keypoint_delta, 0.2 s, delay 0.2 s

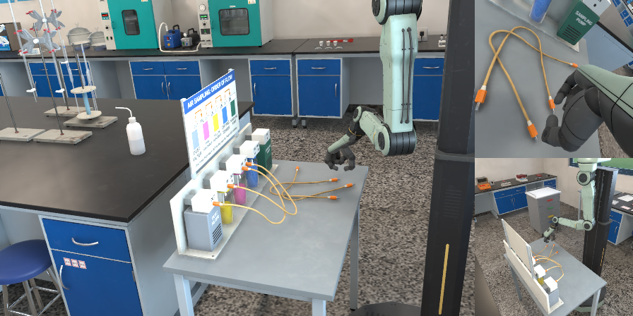R 362 830 1718, 12 99 -9, -76 15 63, 13, tips 22 33 128, 23 79 130, 8 53 89, -13 49 80. Base. Camera 895, -3 39 92, 100 9 0

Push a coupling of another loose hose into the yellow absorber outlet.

R480499510527495507510501493t500499500i500500500m500500499r500500500
